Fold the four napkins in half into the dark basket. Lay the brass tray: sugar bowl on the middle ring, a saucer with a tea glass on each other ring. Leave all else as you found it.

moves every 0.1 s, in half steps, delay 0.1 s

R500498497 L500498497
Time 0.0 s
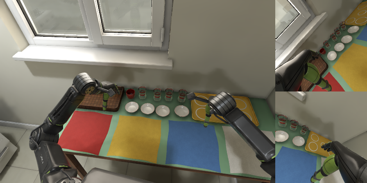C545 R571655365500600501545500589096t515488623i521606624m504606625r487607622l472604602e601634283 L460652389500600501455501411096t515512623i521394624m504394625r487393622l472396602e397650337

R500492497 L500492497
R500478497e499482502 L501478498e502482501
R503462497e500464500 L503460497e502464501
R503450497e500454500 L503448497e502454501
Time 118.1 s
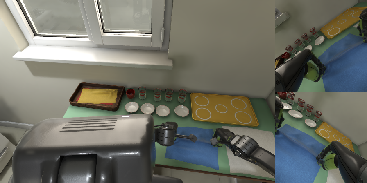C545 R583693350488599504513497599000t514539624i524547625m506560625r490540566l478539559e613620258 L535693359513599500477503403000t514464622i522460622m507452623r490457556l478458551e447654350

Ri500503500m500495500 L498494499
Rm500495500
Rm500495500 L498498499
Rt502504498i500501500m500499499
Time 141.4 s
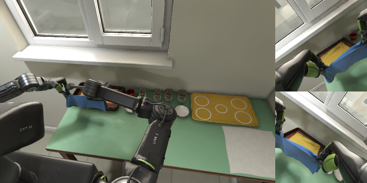C545 R443657403489599512513490599000t513537622i523545624m504550622r490543556l478542551e516630345 L396657411515599507477510403000t513461625i523455624m507451626r490457556l478458551e318621344

R486498504 L486498504
hold
hold
hold
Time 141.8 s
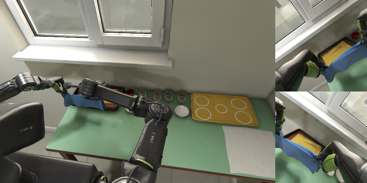C545 R440657404489599512513490599000t513537622i523545624m504550622r490543556l478542551e512630346 L393657412515599507477511403000t513461625i523455624m507451626r490457556l478458551e317621342

hold
hold
R505498497 L503496497
L505496497
hold
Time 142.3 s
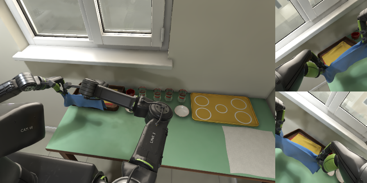C545 R441657404489599512513490599000t513537622i523545624m504550622r490543556l478542551e513630346 L393657412515599507477510403000t513461625i523455624m507451626r490457556l478458551e317621342

hold
hold
hold
R503498505 L502498507e505494504
R505498515 L504498514e506490508
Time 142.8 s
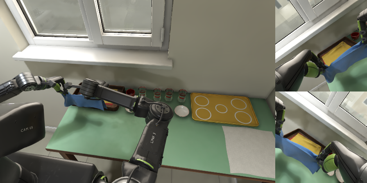C545 R441657404489599512513490599000t513537622i523545624m504550622r490543556l478542551e513630346 L394657412515599507477511403000t513461625i523455624m507451626r490457556l478458551e317621343

R507500519 L504500520e511496512
R505506518 L504506520
R505502518 L505502518
R507506517 L505504518
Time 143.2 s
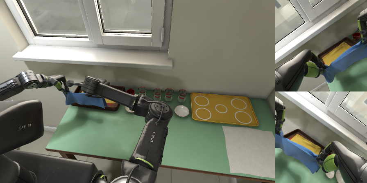C545 R442658408489599512513490599000t513537622i523545624m504550622r490543556l478542551e512629346 L394658417515599507477510403000t513461625i523455624m507451626r490457556l478458551e319621345

R507506517 L505506518
R507508517 L505508515
R505512515 L504512514
R505514512 L504514514
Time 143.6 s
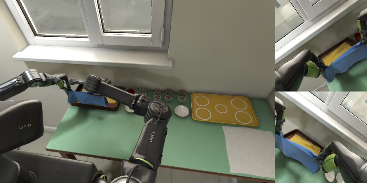C545 R442660412489599512513490599000t513537622i523545624m504550622r490543556l478542551e512629346 L395660421515599507477510403000t513461625i523455624m507451626r490457556l478458551e321622347

R504518511 L504518511
R504524511 L502522510
R505526510 L502526510
R505526507 L503526508
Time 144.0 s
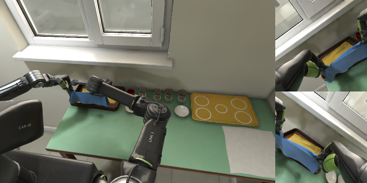C545 R443665415489599511513490599000t513537622i523545624m504550622r490543556l478542551e511631346 L396664424515599507477510403000t513461625i523455624m507451626r490457556l478458551e323624348

R503528505 L503528505
R503528505 L503528505
R503526505 L502528504
R503526505501500498500 L502524507
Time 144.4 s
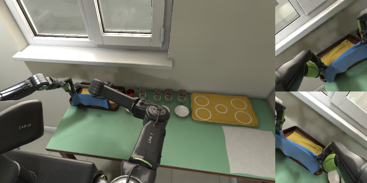C545 R443671417489599512513490599000t513537622i523545624m504550622r490543556l478542551e510634346 L396671426515599507477510403000t513461625i523455624m507451626r490457556l478458551e324626349

R503524508503500500500 L503522508502500501500
R505520512504500501500 L504520511504500501500
R507518517504500498500 L504518517506500500500
R507516519504500498500 L506518521504500498500
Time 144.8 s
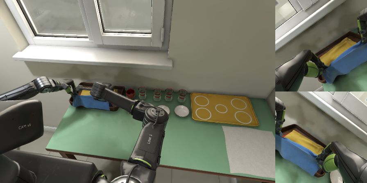C545 R444677420489599513513488598000t513537622i523545624m504550622r490543556l478542551e509636345 L397677429514599508477512403000t513461625i523455624m507451626r490457556l478458551e326629350

R507516522506500500500 L506516524504500498500
R509516524 L506514524506500500500
R507514525504500501500 L506512524
R506514524506500500500 L506514524503500500500e518504513
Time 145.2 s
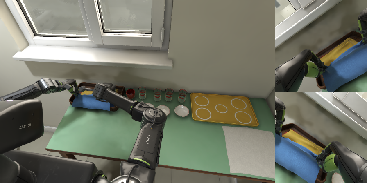C545 R445681425490598516513486598000t513537622i523545624m504550622r490543556l478542551e507638345 L398681434515598511477515404000t513461625i523455624m507451626r490457556l478458551e329632352

R507514522e486492507 L504514522504500498500e516504512
R507512522503500500500e486490507 L506512521
R507510519e485496505 L504512520
R507514517 L504512520
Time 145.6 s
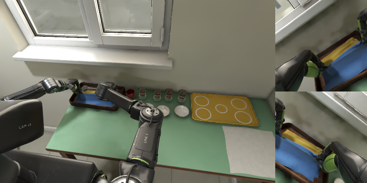C545 R446684431490598518513483598000t513537622i523545624m504550622r490543556l478542551e505637346 L399684440516598513477517404000t513461625i523455624m507451626r490457556l478458551e332633354

R507512519 L505512518
R507512519 L505512518
R505510515 L504512517
R505510515 L502510515
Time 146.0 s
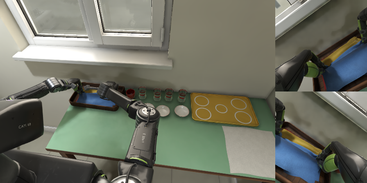C545 R447688436490598518513483598000t513537622i523545624m504550622r490543556l478542551e501637347 L400688445516598513477517404000t513461625i523455624m507451626r490457556l478458551e337634357

R505508515 L504508514
R504508514 L504508514
R505508512 L504506514502500501500
R506506511 L504504511
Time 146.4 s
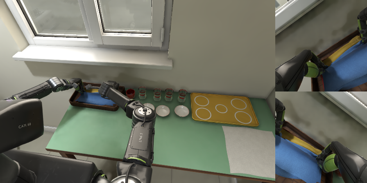C545 R447690440490598518513483598000t513537622i523545624m504550622r490543556l478542551e498638347 L400691448516598513477517404000t513461625i523455624m507451626r490457556l478458551e340635359

L503502505
R503498500
hold
hold
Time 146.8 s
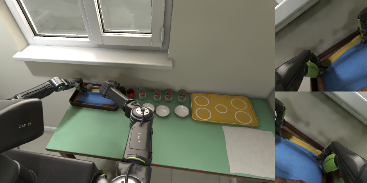C545 R448692442490598518513483598000t513537622i523545624m504550622r490543556l478542551e496638348 L401692451516598514477517404000t513461625i523455624m507452626r490457556l478458551e342636360

R501496498t505524490 L501496498i495512493m498516490
R503496500t504516494i498498498m501498498r500499502l500499501 L502496501t504476490i498504498m499508494r500501502l500501501
R503494503t502500500i501511502m501510502r500496504l501499503 L503494503t502497497i501490501m500491499r500502506l501502505
R503494503t502488502i501519502m502518503r500498508l501498507 L503494503t501513500i501479502m500483500r500501506l501501506
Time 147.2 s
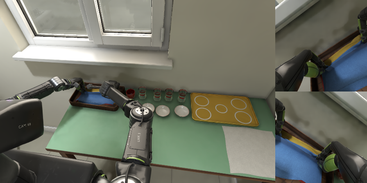C545 R448692442490598518513483598000t514538622i524547625m505551622r490542557l478541552e496638348 L401692451516598514477517404000t514460625i524452625m507450626r490457557l478459551e342636360

R503494503t501485503i500521501m502517503r500499507l500499504 L503494503t500517500i500480501m499484499r500502508l501502507
R500494503t500487502m501511501 L503494503i499485500m499486500
R500494503t500495500i499507499m500503500r500500502l500500502 L503492503t500507500i499494499m500494500
R502494501r500500502 L503494503t500501500i499499500l500500501
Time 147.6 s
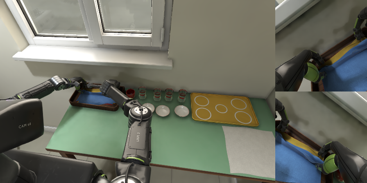C545 R448691443490598518513483598029t515525625i524569626m506569625r490540565l478540556e495637348 L401691452516598514477517404029t515475624i524431626m506431625r490460565l479461559e343636360

R503494503 L503494503
Li500501500m500501500
Rl500499501
Ri500499500
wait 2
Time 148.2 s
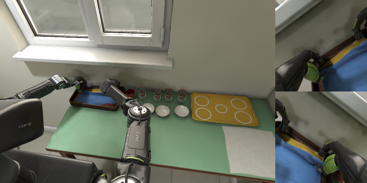C545 R448690444490598518513483598029t515525624i523569625m506569625r490540566l478539559e494637348 L401690453516598514477517404029t515475625i524432625m506431625r490460566l479461560e344635361

R503488497l501500500 L501486498
R503476497 L498476499
R504466495 L498468499
R504464495 L500464497
R504464495 L500462494
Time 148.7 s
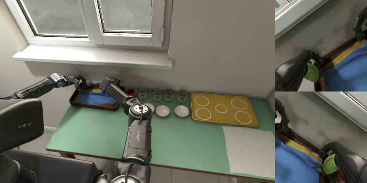C545 R449686444490598518513483598029t515525624i523568625m506569625r490540566l479539559e495635349 L400687453516598514477517404029t515475625i524431625m506431625r490460566l479461560e343634361

R504462493 L499462492498500499500
R505462488497500500500 L499460489496500502500
R506464484492500501500 L500462484493500502500
R504464477492500501500 L501464477493500502500e490476499
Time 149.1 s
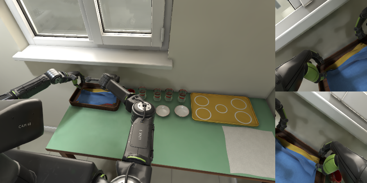C545 R449679443490598518513484598029t515525624i523568625m506569625r490540566l479539559e498631349 L400679452515598513477516404029t515475625i524431625m506431625r490460566l479461560e341630361

R502464470493500502500 L501464472493500502500
R502468462493500502500 L499466465493500502500
R500470457492500501500 L502468459493500502500
R500474457492500501500 L501472456493500502500
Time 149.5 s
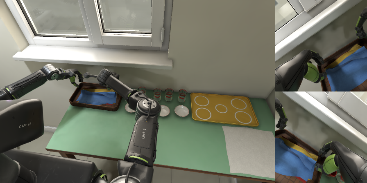C545 R450672437489599512513489599029t515525624i523568625m506569625r490540566l479539559e503627349 L400672446514599507477511403029t515475625i524431625m506431625r490460566l479461560e338626360

R500476455493500502500e518500497 L503476454493500502500
R500480455493500502500 L501480456493500502500
R500486457494500500500 L503482457494500500500
R499488462494500500500 L502486462494500500500
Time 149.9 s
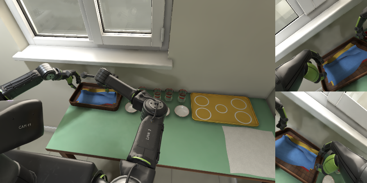C545 R449667427488599507513495599029t515525624i523568625m506569625r490540566l479539559e509627348 L400667437513599503477506403029t515475625i524431625m506431625r490460566l479461560e333624357

R499492467 L502492467
R500494482 L502494480
hold
hold
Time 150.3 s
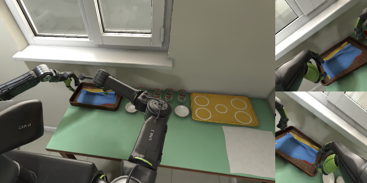C545 R449665421488599505513497599029t515525624i523568625m506569625r490540566l479539559e512626347 L400665430513599500477503403029t515475625i524431625m506431625r490460566l479461560e330623355

hold
R497504500t500505500i500496500m500494500 L503506500t500494500i500506500m500506500
R496514502503500500500t500502500i500499500m500499500 L502514501i500510500m500510500
R493522505t501512497i500495499m500495498r500500498l500500499 L502522504503500500500i500505500m500505500
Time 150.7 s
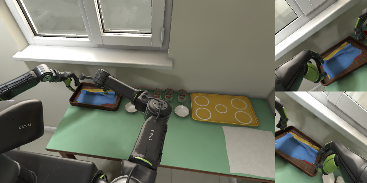C545 R449666421488599504513497599027t515526624i523568625m506568625r490540566l479539559e511626347 L400666431513599500477503403026t515474625i524433625m506433625r490460566l479461560e330623355

R493524508506500500500t500504500i500496500m500495500r500500499l500500501 L502524504506500500500t500495500i500505500m500505500
R492530506506500500500i500497501m500496501l500500501 L502530504506500500500t500495500
R492534506506500500500t499499502i500498501m500497501r500500501l500500501 L500532506506500500500t500497499i500502499m500502499e501510498
R493534508506500500500t499502501i500496500m500497500 L500534506507500498500t501491497i499506498m500505498r500500498l500500498
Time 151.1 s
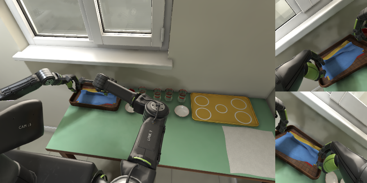C545 R447672423489599507513494599015t516532624i523563625m506562625r490540565l479539560e509629347 L400672432513599503477506403011t515467625i524440626m506440625r490460566l479461560e331626355

R496536507506500500500t500503500i500496500 L500536506507500498500t500499500i500501500m500501500r500500501l501500500
R498538506506500500500t501510497i500494498m500494498r500500499l500500499 L500538506i500499501m500499501r500500501
R498538506t500501500i500499500m500499500r499500500 L503538505503500500500m500498501l500500501
R499536504t500507498i500497499m500497499r500500499 L502536507
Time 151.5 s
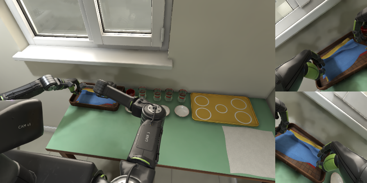C545 R445680426489599511513490599008t515536624i523558625m506558625r490540566l479539560e507633347 L400680434514599506477510403006t515464624i524443625m506443625r490460566l479461559e331629354

R500534506t501510497i499496499m500496498r500500497l501500497 L500534506
R502532504t500498501i500501501m500502501r500500501l500500501 L500532503
R503528503r500500501l500500501 L503528503
R503522503i501503501m500504502r500500502 L502522504
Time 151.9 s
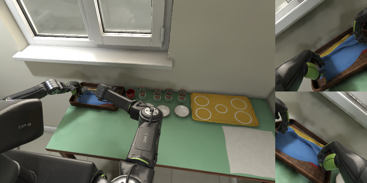C545 R445689427489599511513490599000t516543622i523556624m506555624r490540564l479539558e505637346 L400689436514599507477510403008t515465624i524442626m506442625r490460566l478461560e333633355

R502518501 L502518501
hold
R503500497
hold
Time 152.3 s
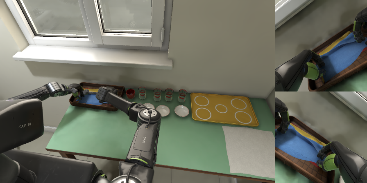C545 R445693428489599511513490599007t515536624i524558625m506559625r490540566l478539559e503639346 L400693437514599507477510403008t515465624i524442626m506442625r490460566l478461560e334635355

L500498497
R501498498 L501498498
R502498504 L503498503
R503498508 L503496508
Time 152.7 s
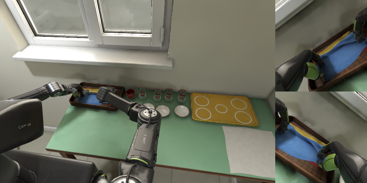C545 R445693428489599511513490599008t515536624i524559625m506559625r490540566l478539559e504639346 L400693437514599507477510403008t515465624i524442626m506442625r490460566l478461560e334635355

R505496512 L505496512
R505496515 L505496515
R504496520 L505496518
R504496520 L504496520
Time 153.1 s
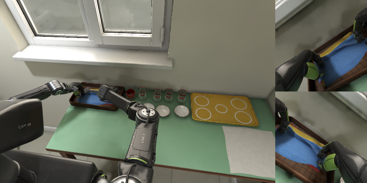C545 R446693432489599511513490599008t515536624i524559625m506559625r490540566l478539559e502638346 L400693440514599507477510403008t515465624i524442626m506442625r490460566l478461560e337635356

R506494521 L506496521
R507494522 L506496524e521494513
R506496524503500500500 L506496524
R506496524 L506494524
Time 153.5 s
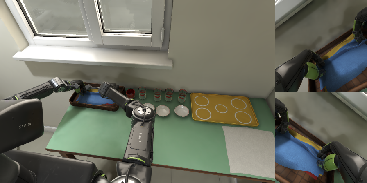C545 R447693437489599511513490599008t515536624i524559625m506559625r490540566l478539559e498637348 L401693446514599507477510403008t515465624i524442626m506442625r490460566l478461560e341635359

R504494522503500500500 L507494522504500498500
R508492521506500500500 L506494521506500500500
R507492519507500498500 L504494520506500500500
R507492519506500500500e478488504 L506492521506500500500
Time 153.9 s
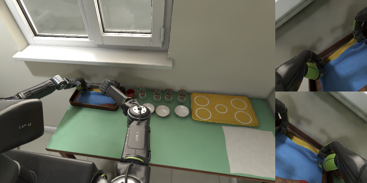C545 R448692443490598514513487598008t515536624i524559625m506559625r490540566l478539559e493636348 L403692451515598509477513404008t515465624i524442626m506442625r490460566l478461560e345635361

R504494517506500500500 L505494518506500500500
R505494515506500500500 L505494515504500498500
R504494511 L504496511504500498500
R503494508503500500500 L505494507
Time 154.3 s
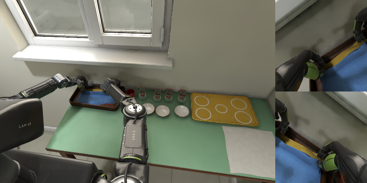C545 R449691447490598517513484598008t515536624i524559625m506559625r490540566l478539559e490635349 L403691456516598512477516404008t515465624i524442626m506442625r490460566l478461560e348635363

L502496504
hold
hold
L501496496
hold
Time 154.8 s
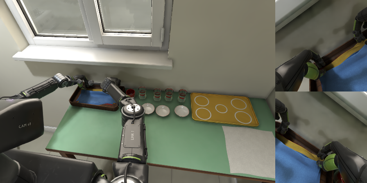C545 R449691448490598518513483598008t515536624i524559625m506559625r490540566l478539559e488634349 L404691457516598513477517404008t515465624i524442626m506442625r490460566l478461560e349635363

hold
R503486497 L500488497
R505476497 L498476499
R505468497 L496468499
R507466495 L496464499
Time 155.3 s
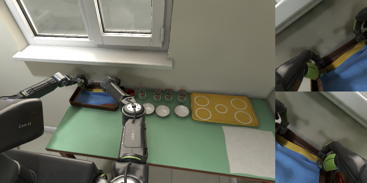C545 R449689449490598518513483598008t515536624i524559625m506559625r490540566l478539559e489633349 L403689457516598513477517404008t515465624i524442626m506442625r490460566l478461560e349634363

R508464494 L497462497
R508464494 L498464496
R508464491497500500500 L499464492497500500500
R505466486494500500500 L499464489496500502500
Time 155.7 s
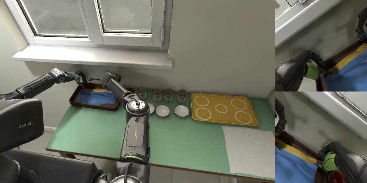C545 R451682448490598518513483598008t515536624i524559625m506559625r490540566l478539559e493630350 L402682457516598513477517404008t515465624i524442626m506442625r490460566l478461560e347631363

R504466480493500502500 L499466480495500503500
R504466474493500502500 L498466475493500502500e487476499
R502468467493500502500 L498466469493500502500
R502468462494500500500 L498468463493500502500
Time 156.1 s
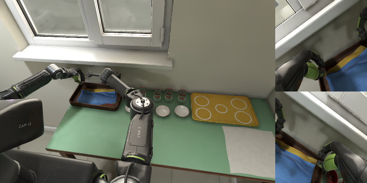C545 R451675444490598514513487598008t515536624i524559625m506559625r490540566l478539559e498626350 L401675453515598509477513404008t515465624i524442626m506442625r490460566l478461560e344627363

R499472456494500500500 L499470456494500500500
R496476454493500502500 L498472453494500500500
R495478451493500502500 L497478452493500502500
R495482451494500500500 L500482452493500502500
